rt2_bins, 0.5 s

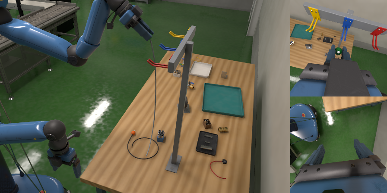R 584 41 231, 2 3 -100, 97 23 3, 94. L 687 468 688, 70 25 -67, 32 -95 -3, 23. Base. Camera 1195 -358 1087, -43 69 -59, 84 54 2

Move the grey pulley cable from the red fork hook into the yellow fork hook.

0 128 128 128 128 128 128 0 120 164 128 122 140 130 253 128 128 128
